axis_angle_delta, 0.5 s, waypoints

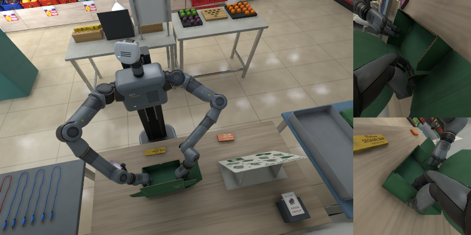R 528 -132 825, 12 -2 -99, 6 100 -1, 14, tips 16 32 123, 25 62 123, 6 62 123, -14 43 56. L 580 112 828, 42 15 -90, -3 99 15, 0, tips 17 -35 108, 24 -50 108, 6 -45 63, -14 -43 56. Base. Camera 846 36 1975, -54 12 -83, 26 96 -4

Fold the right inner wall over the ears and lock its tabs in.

right position: -0.4 0.3 0.4; rotation: 0.84 -0.53 0.13 8.6; gripper: 0.0; thumb: 0.0 0.3 -0.1; index: 0.0 0.0 0.0; middle: 0.0 -0.1 0.0; ring: 0.0 -0.1 0.0
left position: 0.3 -0.1 -0.2; rotation: 0.98 0.02 -0.18 0.5; thumb: 0.5 -2.1 -1.3; index: -0.1 1.7 -1.4; middle: 0.0 0.0 0.0; ring: 0.0 0.0 0.0
base: 0.0 0.0 0.0
